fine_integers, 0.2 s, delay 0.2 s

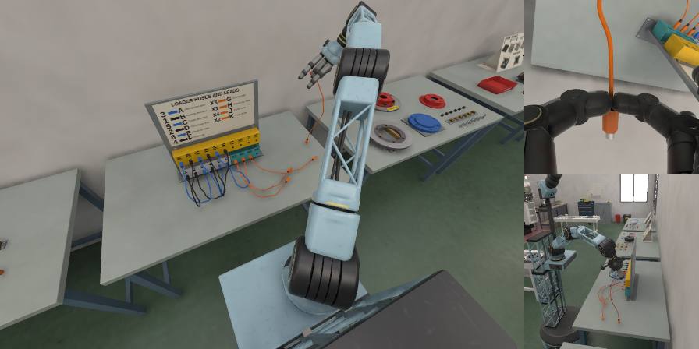R 808 -478 436, 26 36 -89, -40 89 24, 0, tips 0 -12 159, 30 94 176, 0 10 162, -30 95 176. Base. Camera 9 173 914, 57 -26 -78, -41 -91 0
80841,-47790,43642,-5109,27214,4504,0,0,-1213,15891,3034,9429,17608,0,955,16186,-3034,9503,17643,0,0,0

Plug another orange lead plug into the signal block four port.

77907,-41327,35526,-4330,28030,5314,0,0,880,14296,3034,9434,17602,0,-2445,13388,-3034,9498,17648,-2,0,2
